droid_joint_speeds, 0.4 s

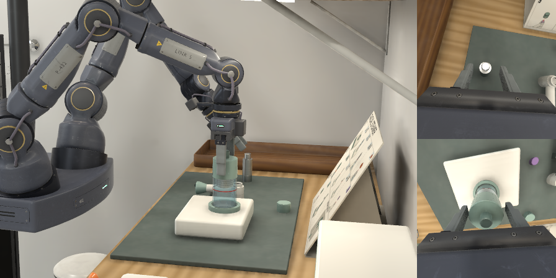R joints -27 47 -11 73 -12 67 23, 547 -61 963, 0 0 -100, 0 100 0, 73. L joints 15 18 -6 120 46 -7 114, 497 353 927, 64 10 -76, 16 -99 0, 53. Torso joints 502. Base. Camera 896 -1514 1343, -25 94 -21, 96 26 1

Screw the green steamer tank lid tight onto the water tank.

[0.25, -0.02, 0.43, 0.00, -0.33, 0.06, -1.76, 0.33, 0.00, 0.00, 0.00, 0.00, 0.00, 0.00, 0.00, 0.52, 0.000, 0.000, 0.000, 0.000]
